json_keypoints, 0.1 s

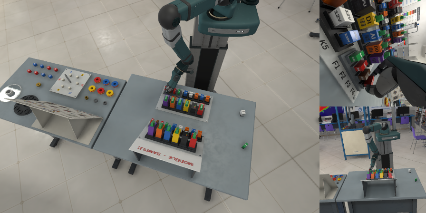R 290 -269 46, -11 -53 -84, 98 -19 -1, 13, tips 12 29 123, 15 67 125, 6 45 63. Base. Camera 1026 -186 1044, -51 -10 -86, -11 99 -5
{"arm": {"points": [303.3, -204.9, 147.2, 274.1, -265.4, 46.5, 306.0, -271.7, 46.2], "thumb": [12.0, 28.9, 123.3], "index": [14.6, 67.5, 125.5], "middle": [6.5, 45.3, 62.8]}, "base": [0.0, 0.0, 0.000]}

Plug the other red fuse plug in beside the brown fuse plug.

{"arm": {"points": [303.4, -204.7, 147.3, 280.4, -266.2, 46.3, 300.0, -270.0, 46.2], "thumb": [12.5, 30.9, 122.8], "index": [15.1, 64.5, 125.0], "middle": [6.5, 45.4, 62.8]}, "base": [0.1, 0.0, 0.000]}
